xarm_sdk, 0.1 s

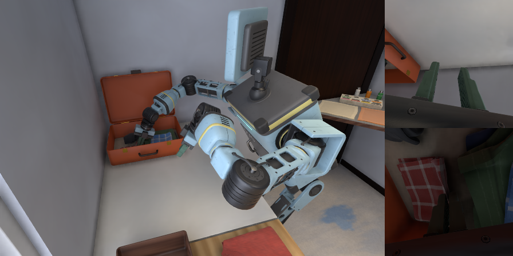R 649 -376 45, 44 0 -90, -90 1 -44, 4. L 467 34 249, 47 -24 -85, 47 88 0, 30. Base. Camera 584 747 773, -20 -84 -50, -97 25 -3
right.set_servo_cartesian([648.9, -375.6, 44.8, -153.9, 0.0, -90.4])
right.set_gripper_position(27)
left.set_servo_cartesian([466.8, 34.1, 248.5, 179.7, 32.0, 152.0])
left.set_gripper_position(230)
base.move(0.0, 0.0, 0.0)

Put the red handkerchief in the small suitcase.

right.set_servo_cartesian([648.4, -375.8, 45.0, -153.6, -0.1, -90.4])
right.set_gripper_position(46)
left.set_servo_cartesian([467.0, 34.3, 248.7, 179.7, 32.0, 152.0])
base.move(-0.2, 0.0, 0.0)
